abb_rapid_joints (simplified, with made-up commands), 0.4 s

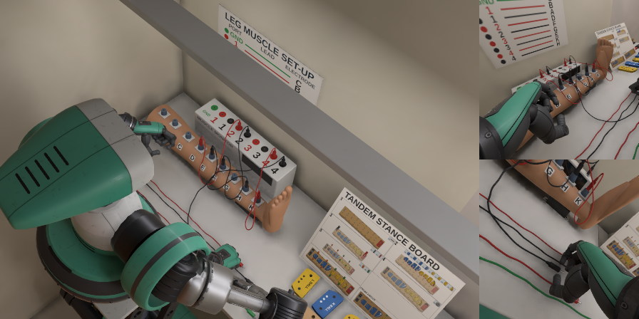R joints 51 48 -117 119 -7 -68 109, 273 -120 826, 0 0 -100, 100 4 0, 12, tips 18 28 107, 18 66 107, 6 43 74, -10 40 66, -22 39 60. L joints -23 23 21 120 75 -66 -24, 352 244 997, 4 -51 -86, -91 33 -24, 12, tips 18 -28 106, 18 -66 108, 6 -44 74, -10 -40 66, -21 -39 60. Torso joints 418. Base. Camera -258 -614 2420, 44 38 -81, 71 -70 6
T_ROB_R: MoveAbsJ [51.5,47.5,-117.1,118.7,-7.0,-68.3,108.6], v10, fine, tool0;
T_ROB_R: g_MoveTo 12.0;
T_ROB_R: Set_thumb [17.8,27.7,106.7];
T_ROB_R: Set_index [17.6,66.1,107.3];
T_ROB_R: Set_middle [6.4,43.2,74.1];
T_ROB_R: Set_ring [-10.3,40.5,66.0];
T_ROB_R: Set_little [-21.6,39.0,59.5];
T_ROB_L: MoveAbsJ [-23.1,22.9,20.8,120.0,74.6,-66.5,-23.8], v10, fine, tool0;
T_ROB_L: g_MoveTo 12.0;
T_ROB_L: Set_thumb [17.8,-28.0,106.1];
T_ROB_L: Set_index [17.6,-66.2,107.9];
T_ROB_L: Set_middle [6.3,-43.9,73.9];
T_ROB_L: Set_ring [-9.6,-39.9,65.8];
T_ROB_L: Set_little [-20.9,-39.1,59.9];
Set_torso [418.1];
Set_base [0.0,0.0,0.0];

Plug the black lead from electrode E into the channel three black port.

T_ROB_R: MoveAbsJ [50.1,46.5,-117.0,116.4,-7.9,-67.4,109.3], v30, fine, tool0;
T_ROB_R: g_MoveTo 4.3;
T_ROB_R: Set_thumb [17.8,32.7,106.7];
T_ROB_R: Set_index [18.6,60.1,107.8];
T_ROB_R: Set_middle [6.4,43.3,74.2];
T_ROB_R: Set_ring [-10.3,40.6,66.2];
T_ROB_R: Set_little [-20.7,39.0,59.4];
T_ROB_L: g_MoveTo 12.3;
T_ROB_L: Set_thumb [17.7,-28.0,106.0];
T_ROB_L: Set_index [17.3,-66.3,107.8];
T_ROB_L: Set_middle [6.3,-44.0,73.5];
T_ROB_L: Set_ring [-9.6,-40.0,65.9];
T_ROB_L: Set_little [-21.3,-39.8,59.2];
Set_base [0.0,0.1,0.0];
